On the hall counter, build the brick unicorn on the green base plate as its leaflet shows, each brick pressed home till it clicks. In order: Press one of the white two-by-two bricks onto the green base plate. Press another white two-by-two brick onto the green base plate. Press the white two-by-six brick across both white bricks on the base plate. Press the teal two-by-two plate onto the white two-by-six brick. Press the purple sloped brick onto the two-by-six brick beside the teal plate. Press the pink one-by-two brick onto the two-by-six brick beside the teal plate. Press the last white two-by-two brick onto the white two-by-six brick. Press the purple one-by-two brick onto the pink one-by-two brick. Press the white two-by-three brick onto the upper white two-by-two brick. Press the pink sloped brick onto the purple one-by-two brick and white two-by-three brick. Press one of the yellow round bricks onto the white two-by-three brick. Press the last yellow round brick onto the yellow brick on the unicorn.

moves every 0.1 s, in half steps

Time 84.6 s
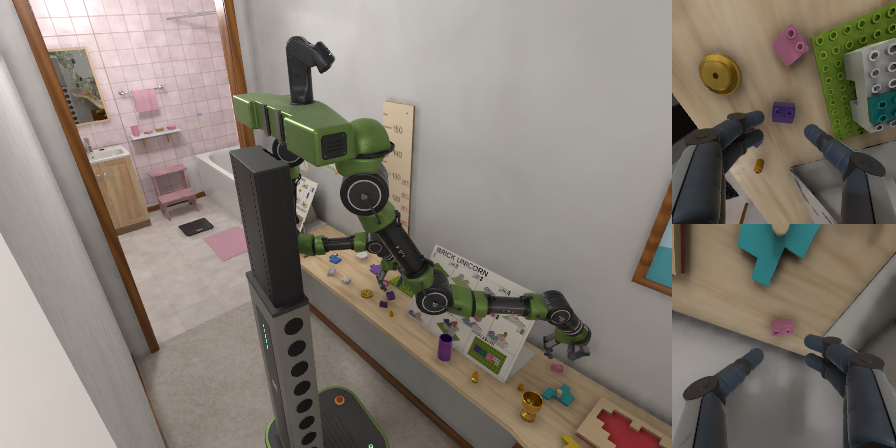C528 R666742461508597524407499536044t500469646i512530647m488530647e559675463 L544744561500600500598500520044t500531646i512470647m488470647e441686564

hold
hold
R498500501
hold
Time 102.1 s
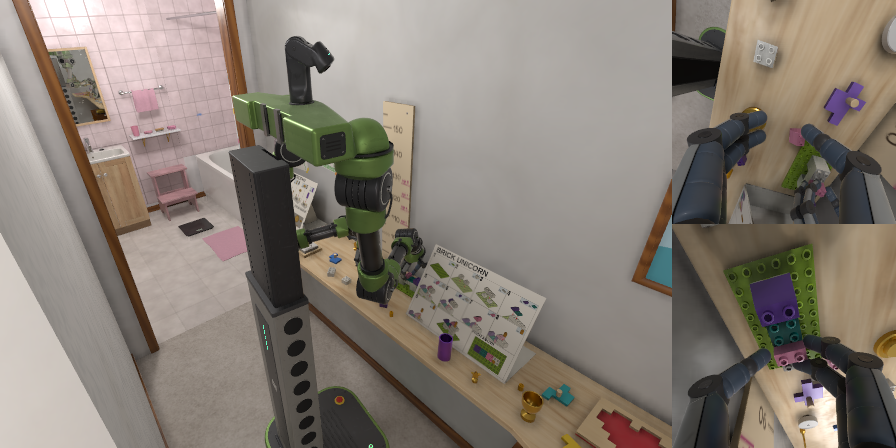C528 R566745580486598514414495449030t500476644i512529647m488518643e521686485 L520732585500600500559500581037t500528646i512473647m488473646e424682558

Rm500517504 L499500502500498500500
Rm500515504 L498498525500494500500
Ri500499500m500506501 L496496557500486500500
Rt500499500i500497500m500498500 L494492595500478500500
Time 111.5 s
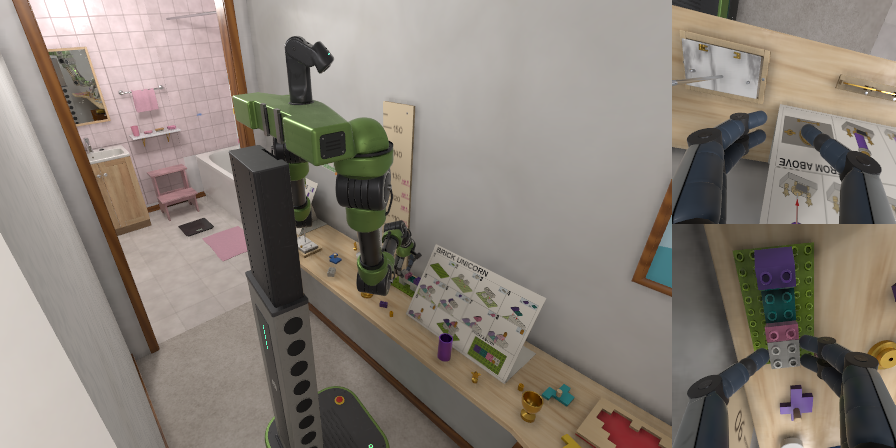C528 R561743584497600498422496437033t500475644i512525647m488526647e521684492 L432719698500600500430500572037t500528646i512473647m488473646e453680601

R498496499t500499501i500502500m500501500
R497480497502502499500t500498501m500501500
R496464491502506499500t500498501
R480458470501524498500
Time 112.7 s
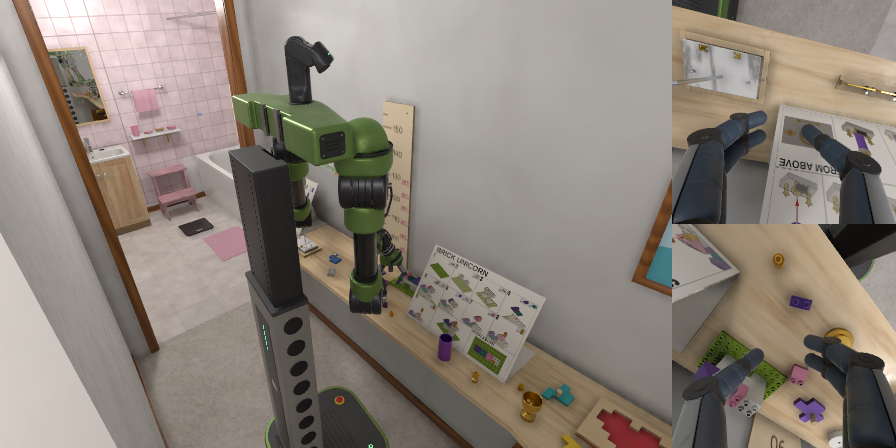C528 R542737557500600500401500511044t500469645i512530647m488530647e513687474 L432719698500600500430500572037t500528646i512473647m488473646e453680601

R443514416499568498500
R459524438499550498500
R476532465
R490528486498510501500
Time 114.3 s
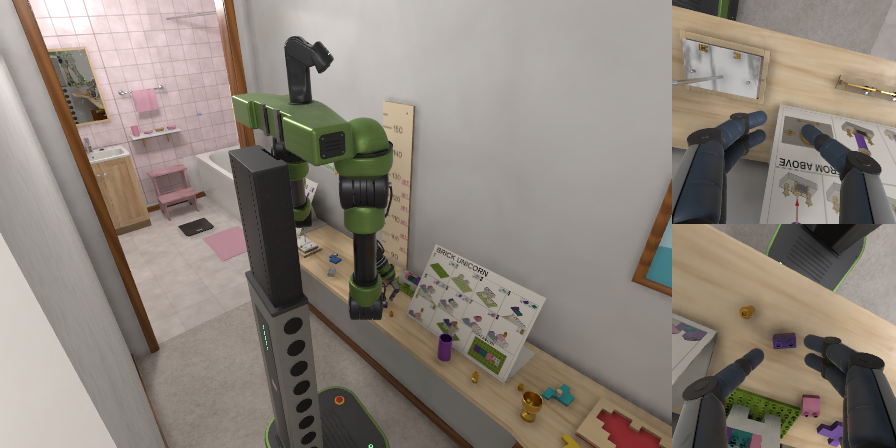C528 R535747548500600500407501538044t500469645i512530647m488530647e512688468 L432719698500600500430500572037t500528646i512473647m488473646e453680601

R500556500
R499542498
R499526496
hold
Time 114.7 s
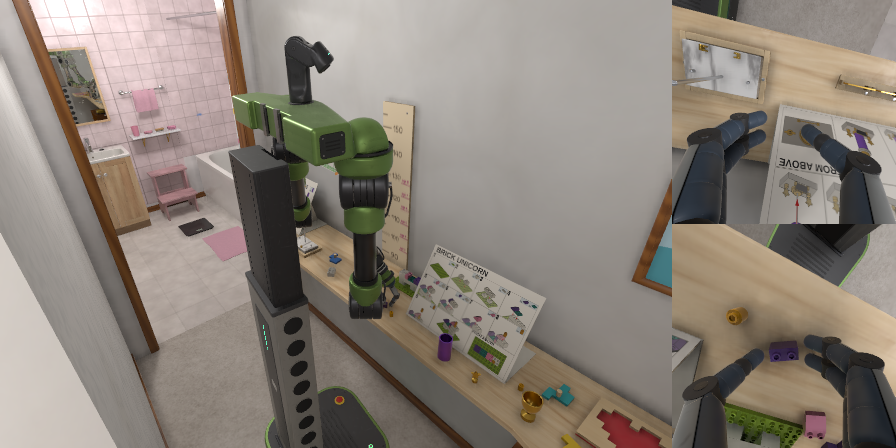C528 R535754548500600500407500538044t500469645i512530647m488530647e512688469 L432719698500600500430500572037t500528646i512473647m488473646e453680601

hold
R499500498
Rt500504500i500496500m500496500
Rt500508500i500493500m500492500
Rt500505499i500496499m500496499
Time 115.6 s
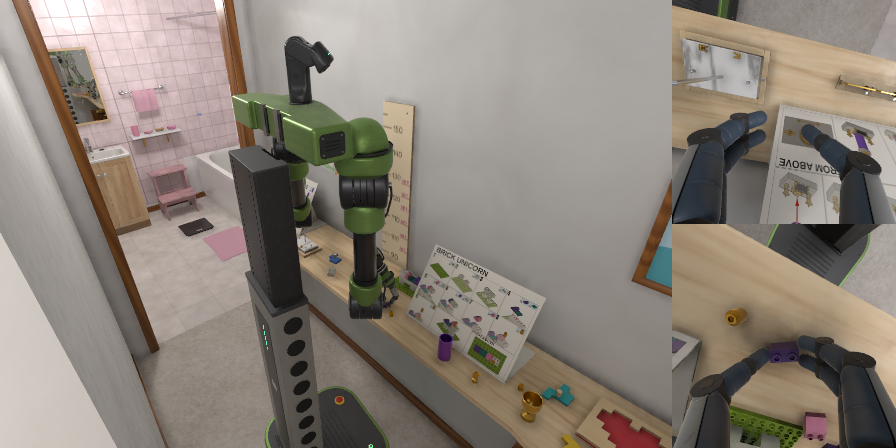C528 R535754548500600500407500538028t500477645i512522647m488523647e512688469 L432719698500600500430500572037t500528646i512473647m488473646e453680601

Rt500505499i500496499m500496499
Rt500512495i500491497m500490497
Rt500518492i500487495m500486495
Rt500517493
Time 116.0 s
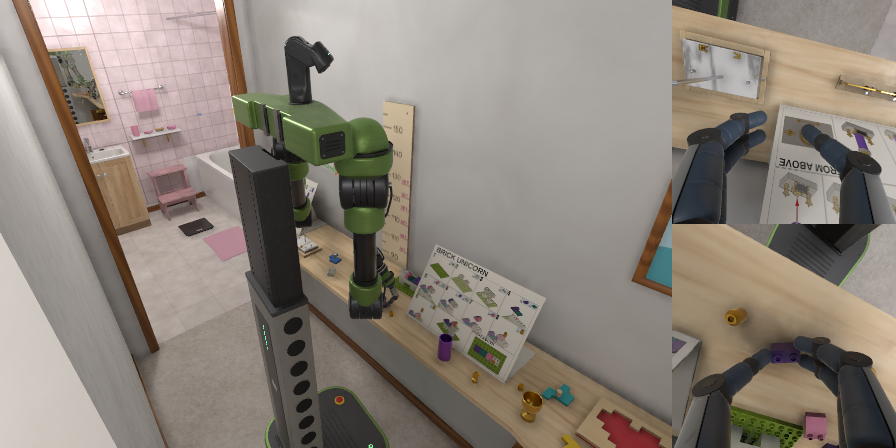C528 R535754548500600500407500538022t500480644i512517645m488523647e512688469 L432719698500600500430500572037t500528646i512473647m488473646e453680601

Rt500511497i500496499
Rt500509498i500501501m500483495
Ri500502502
hold
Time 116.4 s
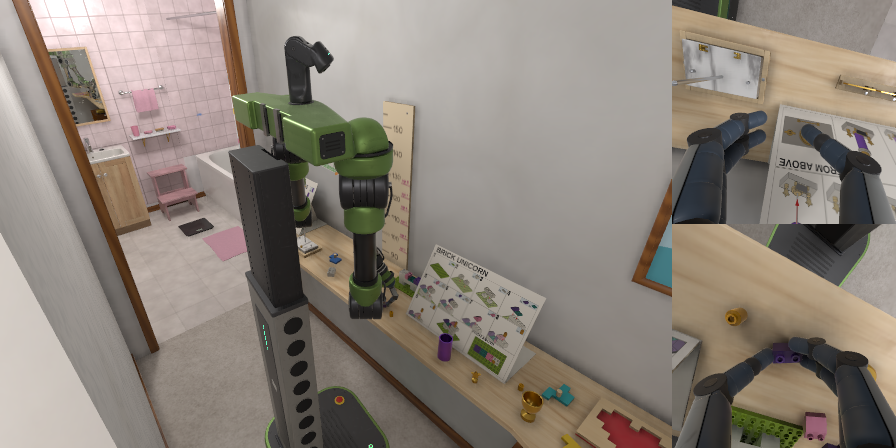C528 R535754548500600500407500538020t500481644i512514644m488524647e512688469 L432719698500600500430500572037t500528646i512473647m488473646e453680601

hold
R499482498t500508498i500502501m500484495
R502464501500496500500t500507498i500503501m500485496
R514444513501484502500t500506498i500504501m500486496
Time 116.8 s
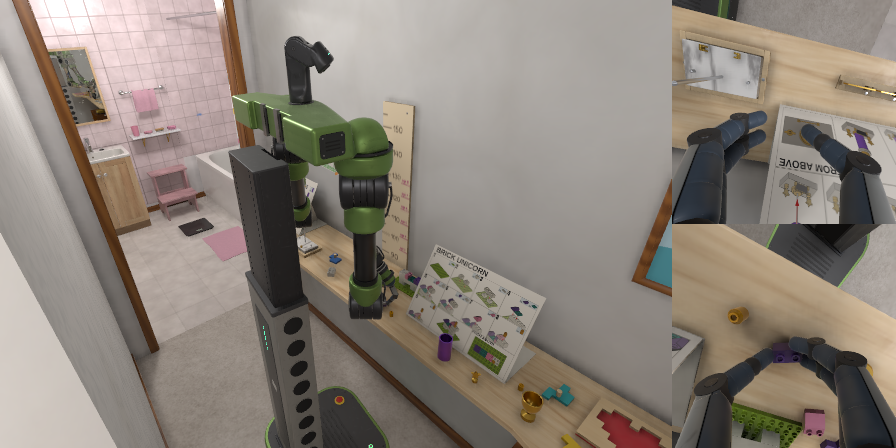C528 R535752548500600500407500537021t500481644i512514645m488524647e512688468 L432719698500600500430500572037t500528646i512473647m488473646e453680601

R527436526501470502500t500505498m500488496
R544442542501454502500i500504501m500487496
R555452554501442502500t500505499m500486496
R561462560501436502500t500506498i500502500
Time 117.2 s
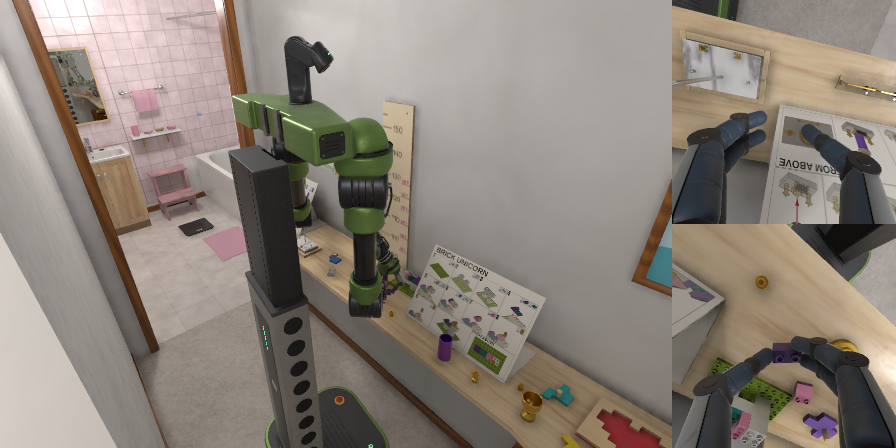C528 R541742554499600500401499515022t500481644i512516645m488524647e512688471 L432719698500600500430500572037t500528646i512473647m488473646e453680601

R564464562501434504500t500508498i500499500m500485495
R564464564503434503500t500510497i500497499m500485495
R564466562503432503500t500512496i500496499m500483494
R564466562504432501500
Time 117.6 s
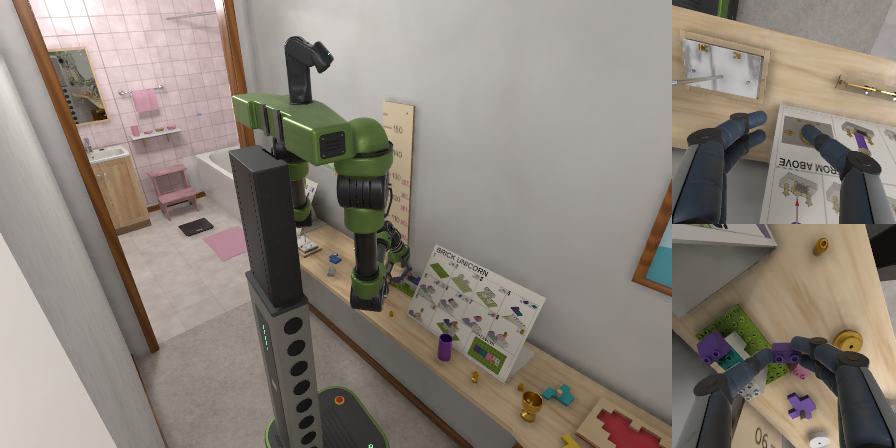C528 R552736566496600499403496476022t500481644i512516645m488523647e515687478 L432719698500600500430500572037t500528646i512473647m488473646e453680601

R564466562504432501500t500511496i500497499
R564470562505434503500i500499499
R561480559505438503500t500510496i500501500m500486495
R544502540502456501500t500509497m500485495
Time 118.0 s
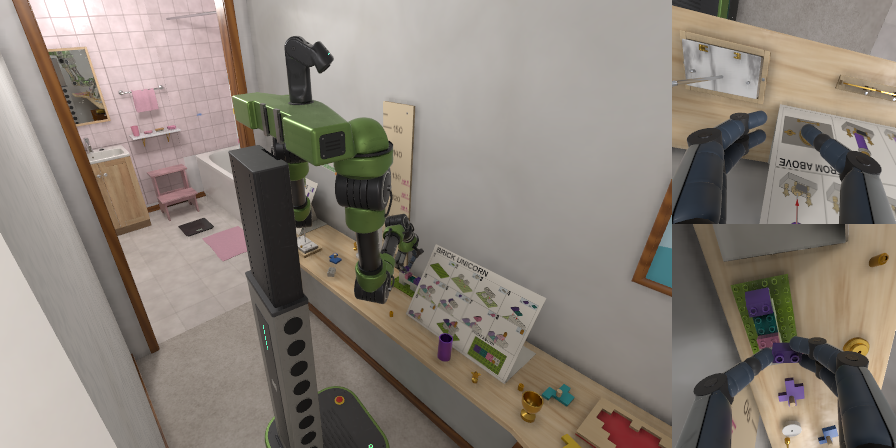C528 R563731577495600499420496440021t500481644i512515645m488523647e519685486 L432719698500600500430500572037t500528646i512473647m488473646e453680601

R524518521502474499500m500483495
R507520504t500511496i500498500m500481493
R501512498t500507498i500502501m500485495
hold
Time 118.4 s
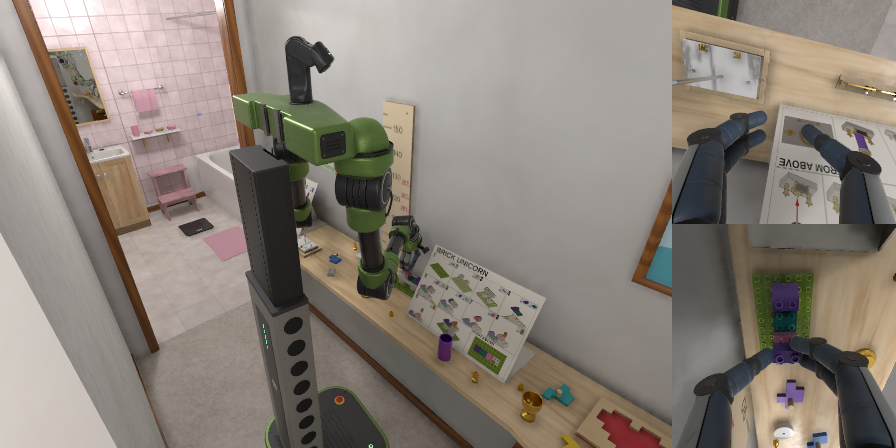C528 R566734580495600499427496431021t500481644i512515645m488523647e521685489 L432719698500600500430500572037t500528646i512473647m488473646e453680601

Rt500506498
hold
hold
hold
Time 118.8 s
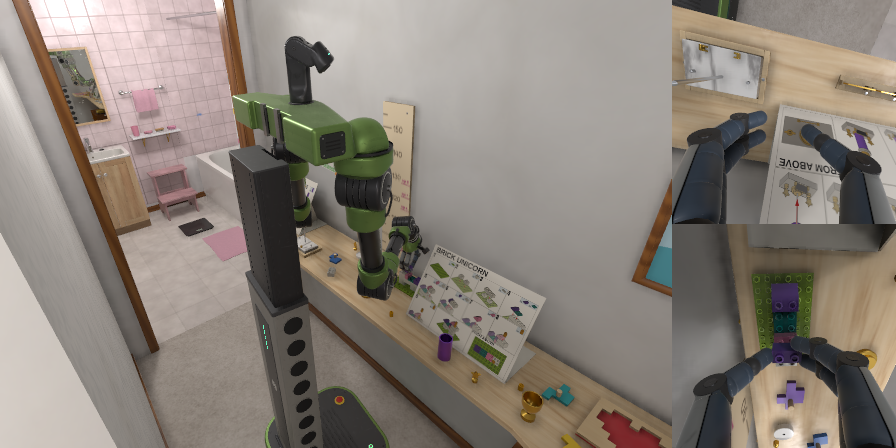C528 R566734580495600500427496431022t500480644i512516645m488523647e521685488 L432719698500600500430500572037t500528646i512473647m488473646e453680601

hold
R498496499
hold
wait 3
R500502494499496498500
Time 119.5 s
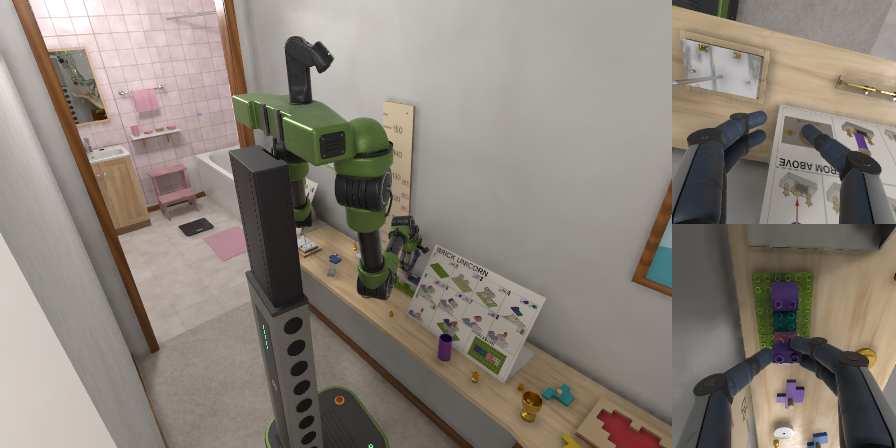C528 R566734580495600500427496431022t500480644i512516645m488523647e521685489 L432719698500600500430500572037t500528646i512473647m488473646e453680601

R502504491501494496500
R502506491
R500506494
R499508496
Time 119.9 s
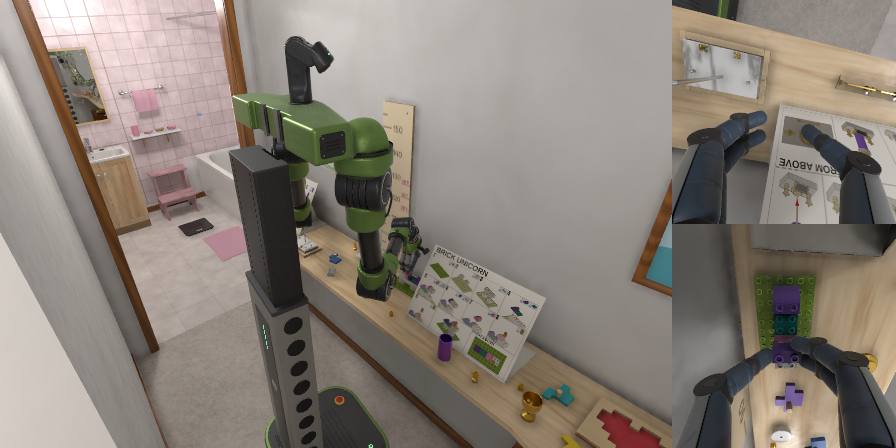C528 R566735579497600500429498430022t500480644i512516645m488523647e521685487 L432719698500600500430500572037t500528646i512473647m488473646e453680601

R499512496
R496512501
R494512502
R496514501
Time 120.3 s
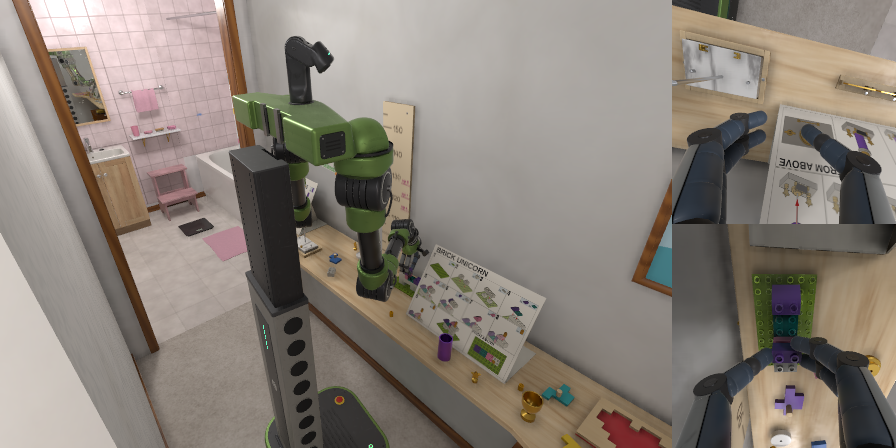C528 R566737580497600500429498430022t500480644i512516645m488523647e520685487 L432719698500600500430500572037t500528646i512473647m488473646e453680601

R497518497
R498516494t500508498m500484495
Rt500511497i500499500m500482494
Rt500513495i500497499m500481493
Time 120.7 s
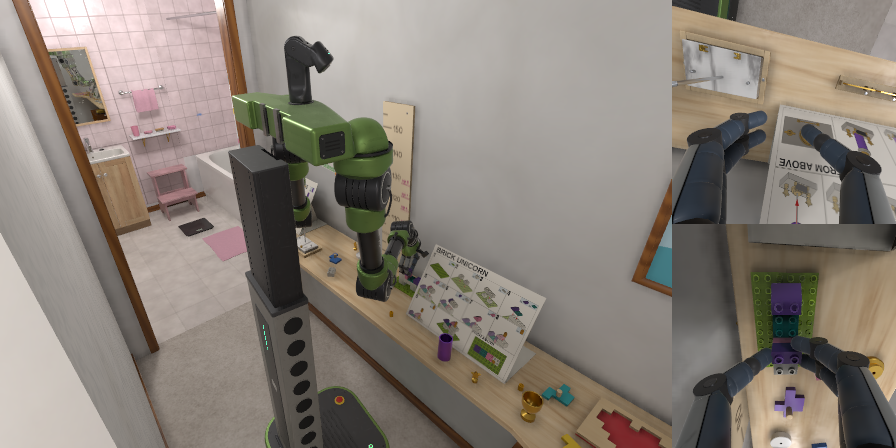C528 R566739580498600500429498430022t500480644i512516645m488523646e520685487 L432719698500600500430500572037t500528646i512473647m488473646e453680601

Rt500514495i500496499m500480493
hold
Rt500514495
R498512494503500503500
R498514492506500507500
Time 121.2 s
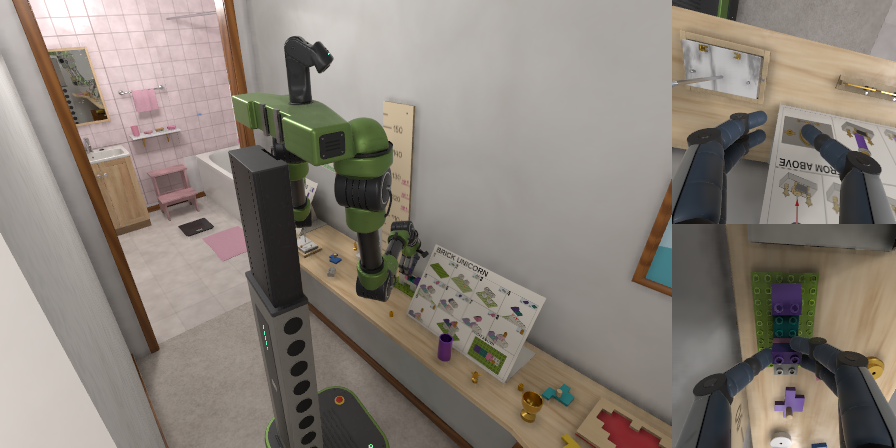C528 R566739580497600501429498429021t500481644i512515645m488523646e520685487 L432719698500600500430500572037t500528646i512473647m488473646e453680601

R498514492506500507500
R498514492
hold
hold
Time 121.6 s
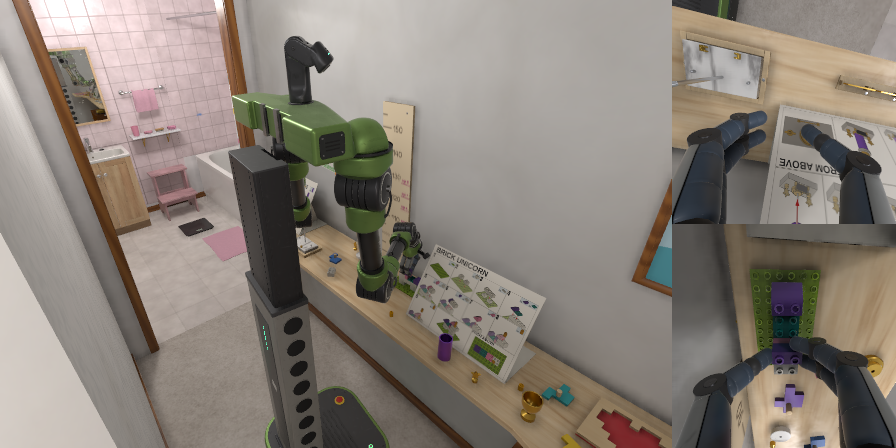C528 R566739580494600504429499429020t500481644i512515645m488523646e521685486 L432719698500600500430500572037t500528646i512473647m488473646e453680601

R497506497t500507498i500499500m500489497
R499500496500500500500t500499500i500501500m500499500
R499498498t500498500i500502500m500501500
Rt500497500i500503500m500502500
Rt500497500i500504500m500503500
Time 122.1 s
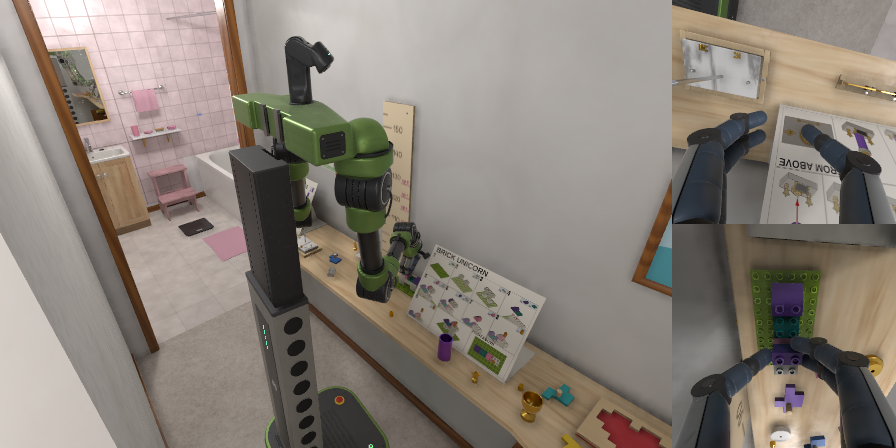C528 R566739580494600504429498429025t500479644i512516645m488525646e521685486 L432719698500600500430500572037t500528646i512473647m488473646e453680601

R497498497t500497500i500504500m500503500
Ri500504500
Ri500502500m500499500
hold
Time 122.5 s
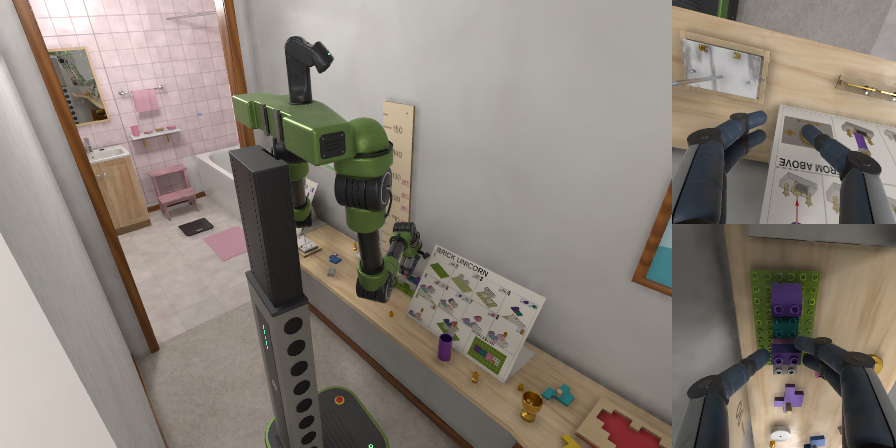C528 R566739580494600504429498429031t500476644i512520645m488527646e520685486 L432719698500600500430500572037t500528646i512473647m488473646e453680601

R499496498
R498482499500504500500
R494466500500510500500
R477460506498532501500
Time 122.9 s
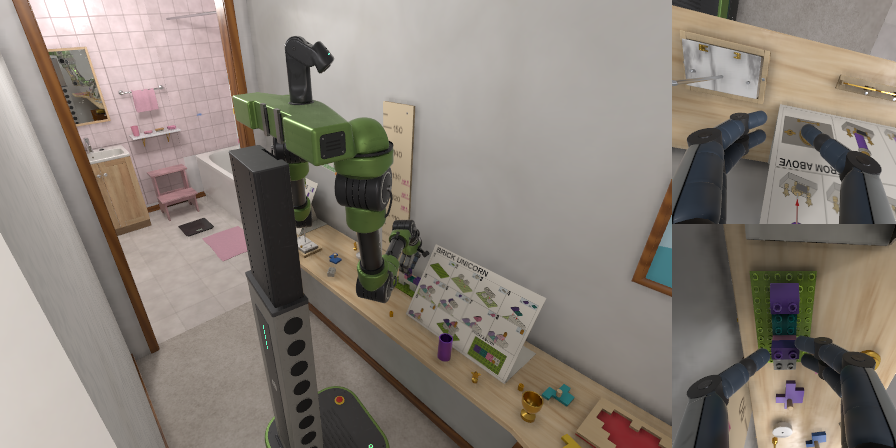C528 R565736580494600504427498432030t500476644i512520645m488526646e520685486 L432719698500600500430500572037t500528646i512473647m488473646e453680601

R460464513498554501500t500496501i500507501m500503500
R449478518496570501500t500495501i500508501
R445488519496576499500t500495501i500508501m500503500
R445498519496580501500t500496501
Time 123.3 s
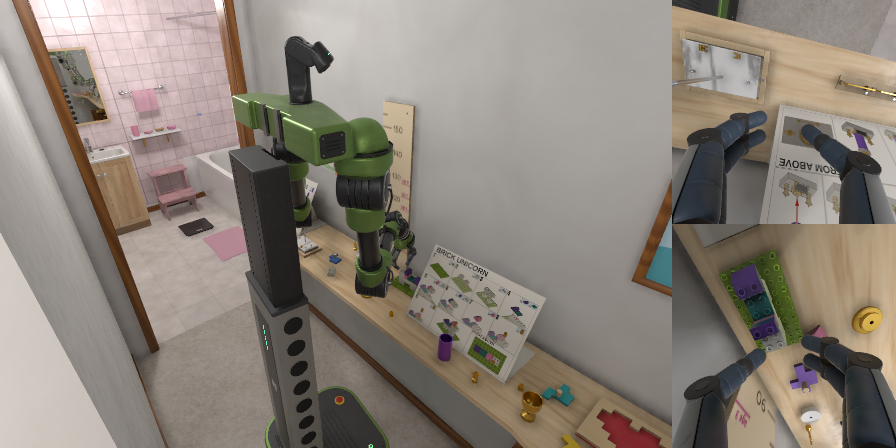C528 R557732583495600504406497465040t500471645i512528646m488529646e519684491 L432719698500600500430500572037t500528646i512473647m488473646e453680601

R443502519496580501500m500501500
R445502519504580501500i500502500
R444502517510578499500
R446504514518576499500
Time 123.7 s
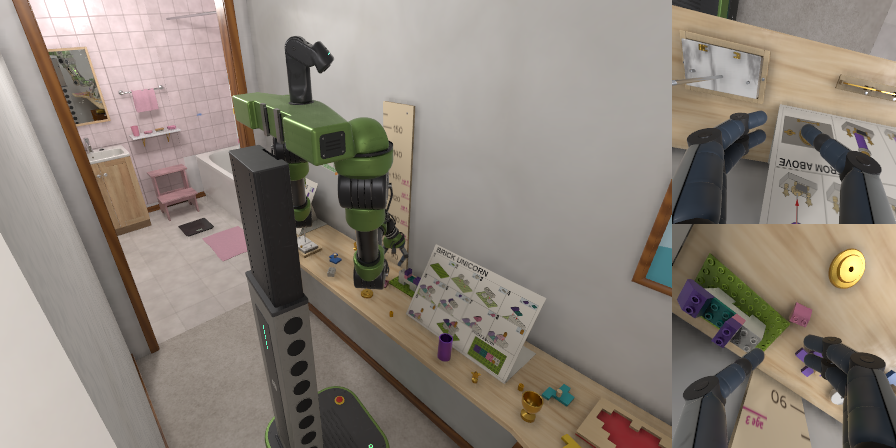C528 R547733586497600509401496512043t500469646i512530646m488529646e517683497 L432719698500600500430500572037t500528646i512473647m488473646e453680601

R446504514523574500500
R446502514528572505500
R446502514531572508500
R448504514532572512500
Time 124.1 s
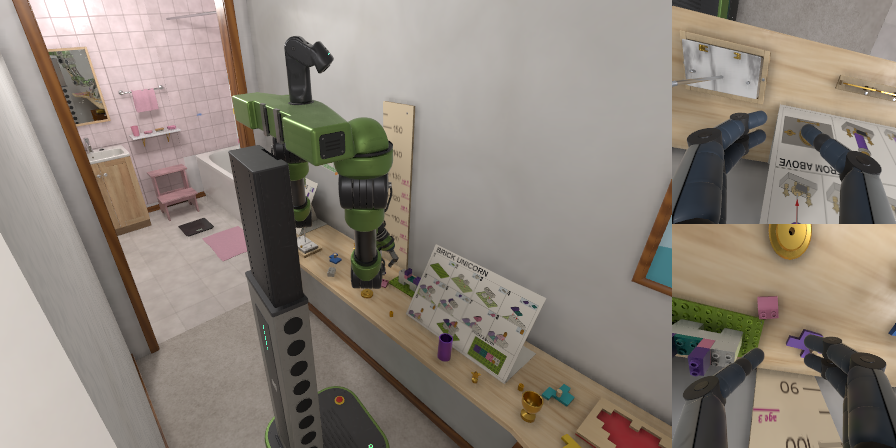C528 R538734590501597525415488551043t500469646i512530646m488529646e515683498 L432719698500600500430500572037t500528646i512473647m488473646e453680601

R448504514531570517500
R448504514531570523500
R448504514532568527500
R448504514529568532500
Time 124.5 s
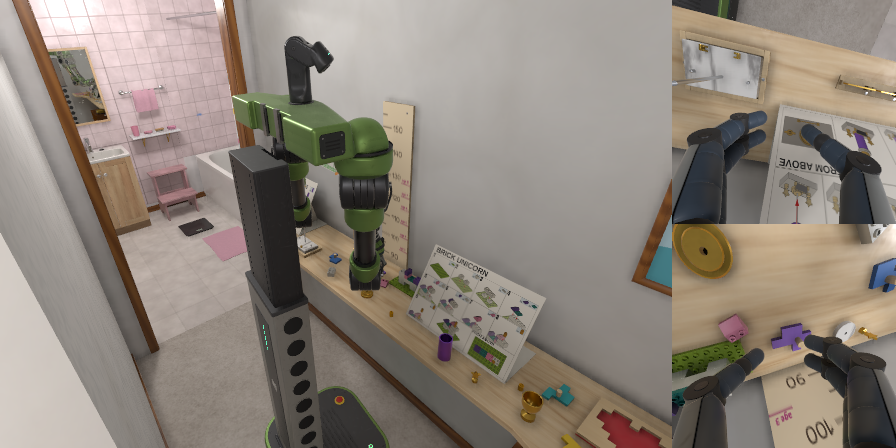C528 R529734593503591542445466576043t500469646i512530646m488529646e513683496 L432719698500600500430500572037t500528646i512473647m488473646e453680601

R447504512528566534500
R446504514523566540500
R444504517519566541500
R445504519510566545500
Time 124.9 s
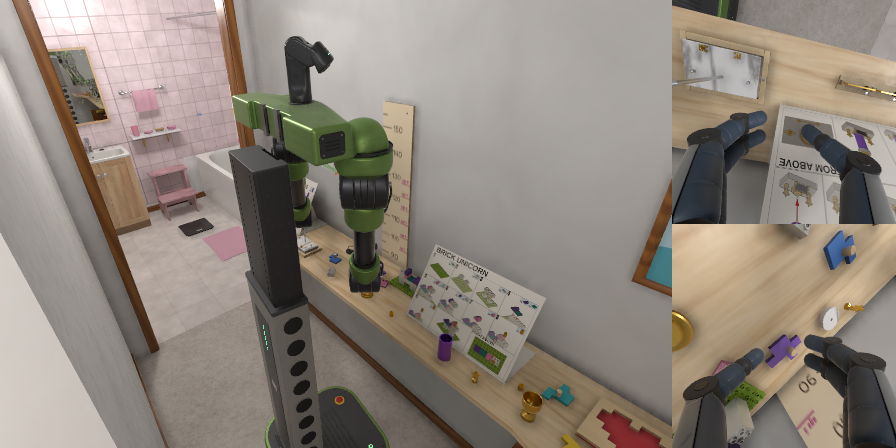C528 R520735596502585553487448585043t500469646i512530646m488529646e513684495 L432719698500600500430500572037t500528646i512473647m488473646e453680601

R445502519504566547500
R445502519496566547500
R445502519489566544500
R447502518480564542500
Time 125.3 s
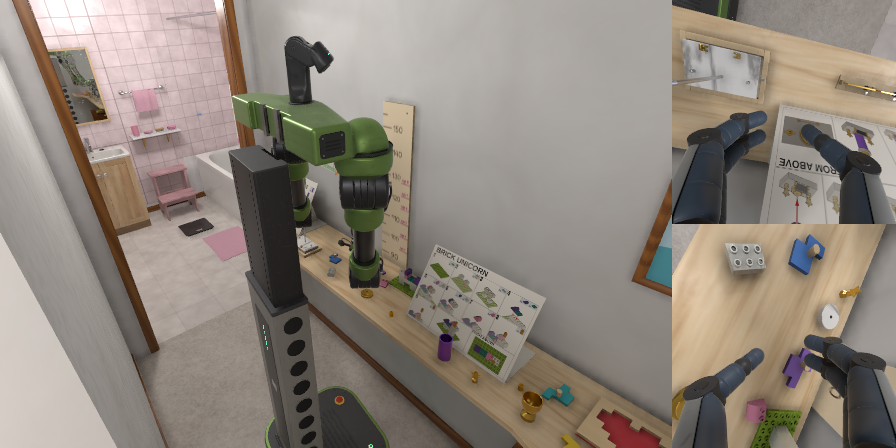C528 R510736599500587549534454582043t500469646i512530646m488529646e513682498 L432719698500600500430500572037t500528646i512473647m488473646e453680601

R447502520475564540500
R449502519470566537500
R447500520469566531500
R449500519467568525500
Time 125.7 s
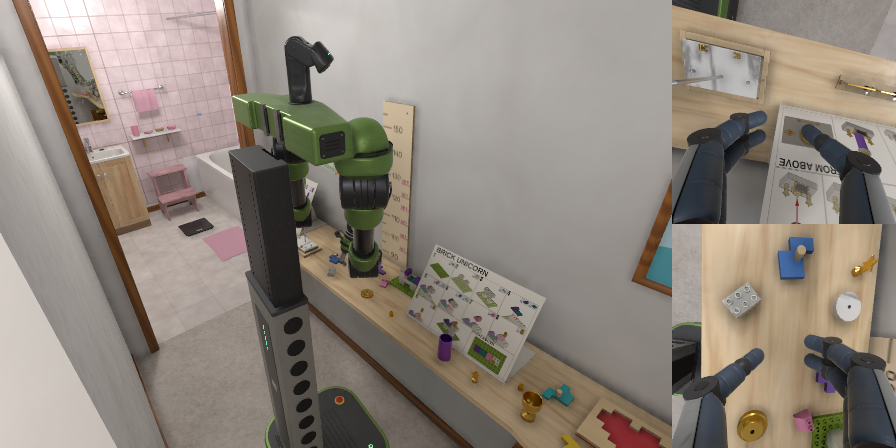C528 R501737603497594534571478567043t500469646i512530646m488529646e513679507 L432719698500600500430500572037t500528646i512473647m488473646e453680601

R447500518466568521500
R449502518467570517500
R447502518467570515500
R449502518467572509500
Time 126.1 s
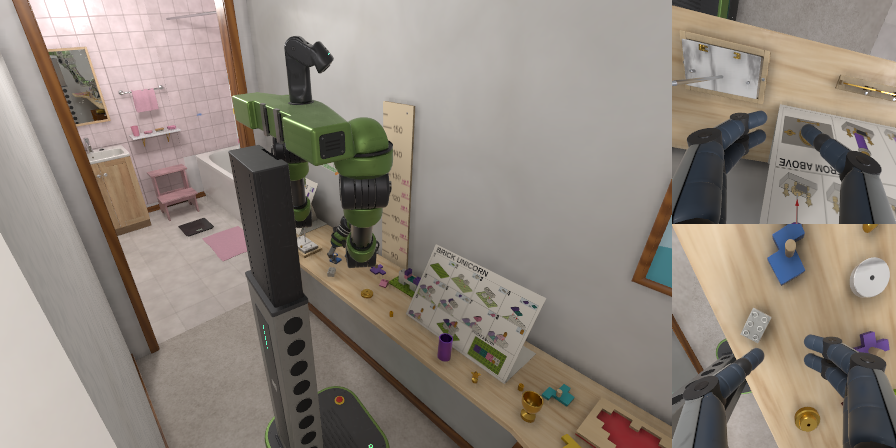C528 R492737606498599515594497534043t500469646i512530646m488529646e511674516 L432719698500600500430500572037t500528646i512473647m488473646e453680601

R447502520470574506500
R445508519476574502500
R447514518482572501500
R459524511490554501500
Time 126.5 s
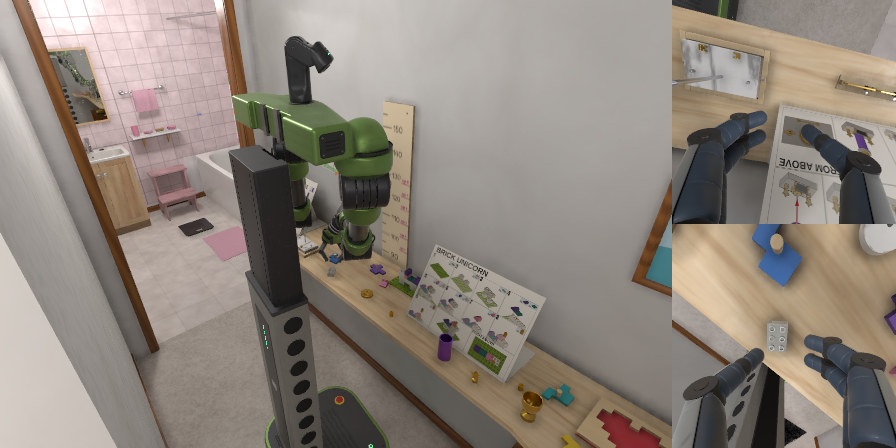C528 R483739609500600500600500492043t500469646i512530646m488529646e508670522 L432719698500600500430500572037t500528646i512473647m488473646e453680601

R477530506496534499500
R490524501
R498512499502506499500
hold
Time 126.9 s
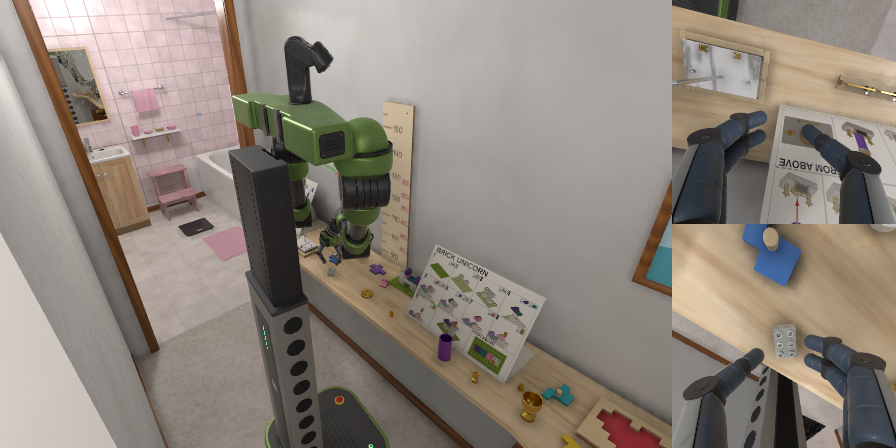C528 R481743610500600499598500481043t500469646i512530646m488529646e507670523 L432719698500600500430500572037t500528646i512473647m488473646e453680601

hold
hold
R499518496
R501538496
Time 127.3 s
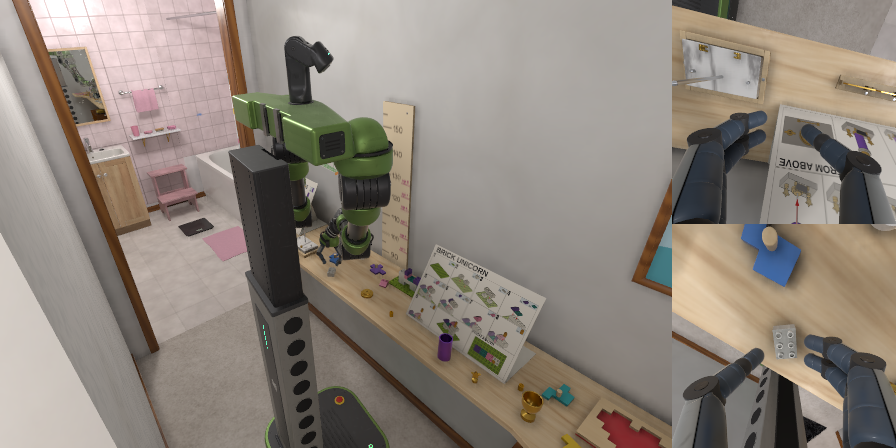C528 R481745610500600500598500481043t500469646i512530646m488529646e507670522 L432719698500600500430500572037t500528646i512473647m488473646e453680601

R501554496
R501554496
R501542496
R499524496
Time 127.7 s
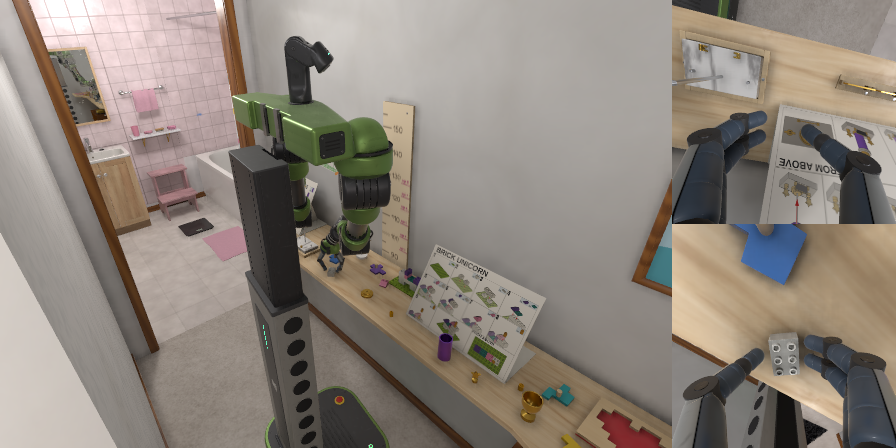C528 R482753610500600499598500481043t500469646i512530646m488529646e506668525 L432719698500600500430500572037t500528646i512473647m488473646e453680601

R499510496
hold
hold
R499498498t500504500i500496500m500496500
Rt500512500i500489500m500489500
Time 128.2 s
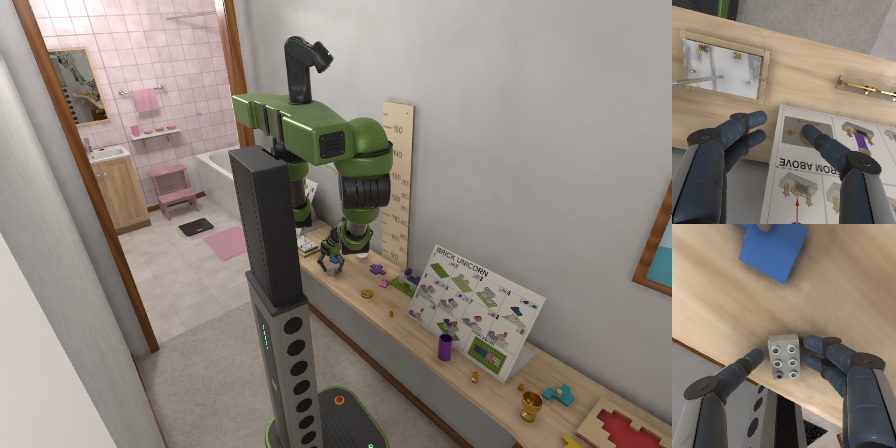C528 R482754610500600500598500481040t500471646i512528646m488528646e506667526 L432719698500600500430500572037t500528646i512473647m488473646e453680601

Rt500512500i500489500m500489500
Rt500503499i500499500m500499500
Rt500510496i500493498m500493498
Rt500520491i500485495m500485495
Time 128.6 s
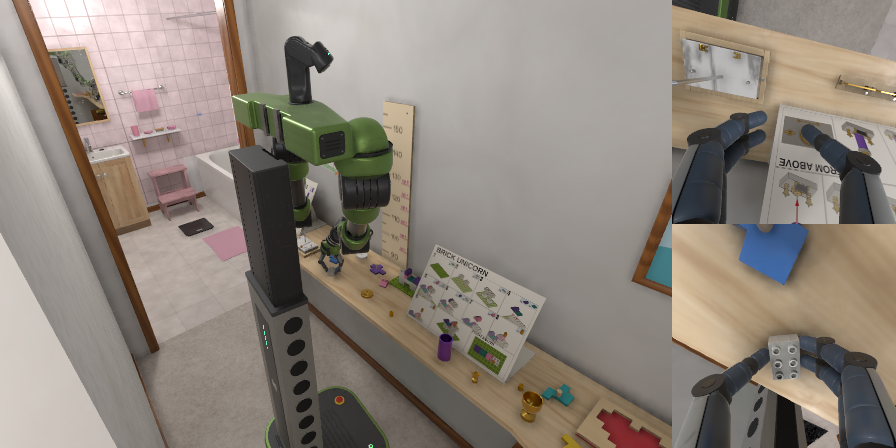C528 R482754610500600500598500481027t500479645i512523646m488523646e506667526 L432719698500600500430500572037t500528646i512473647m488473646e453680601

Rt500526488i500479492m500479492
Rt500524489m500479492
Ri500478492m500478492
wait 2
R501480496502498499500
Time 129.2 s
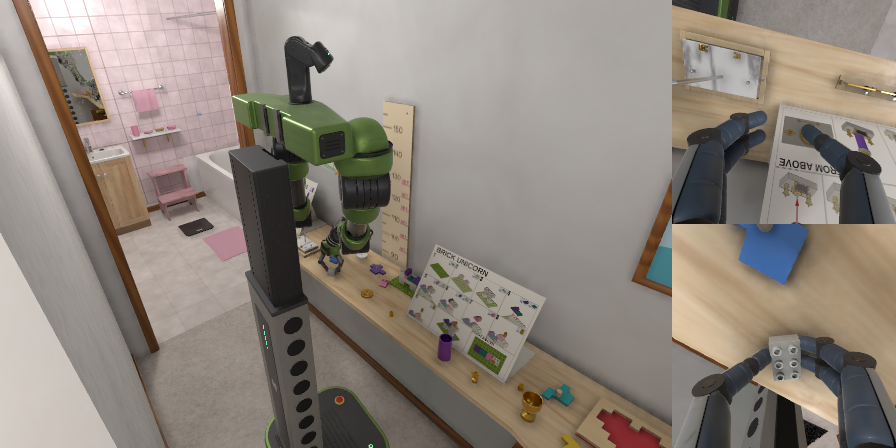C528 R482754610500600500598500481025t500480644i512523646m488522646e506667526 L432719698500600500430500572037t500528646i512473647m488473646e453680601

R505462495502494499500
R516446492500474500500
R531446486501454502500
R543456483506436500500
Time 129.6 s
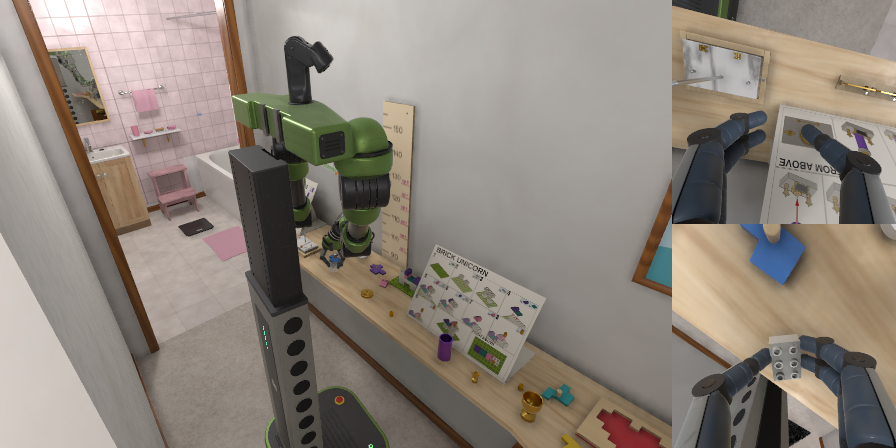C528 R485746609500600501600500498025t500480644i512523646m488522646e508669524 L432719698500600500430500572037t500528646i512473647m488473646e453680601

R549470481515428500500
R550480479520426499500
R550484477526426497500
R550486477530428494500
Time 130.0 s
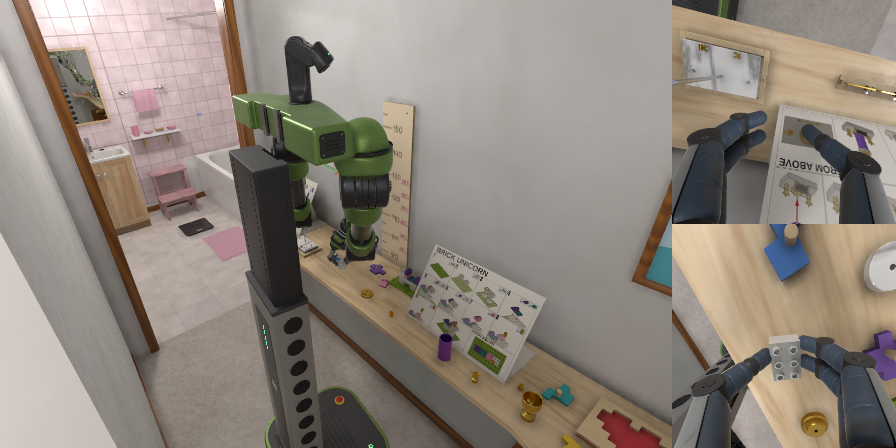C528 R494742606498599514591497540025t500480644i512523646m488522646e511671521 L432719698500600500430500572037t500528646i512473647m488473646e453680601

R550488477530428490500
R550488479531430486500
R548488479530430482500
R548488479531432477500
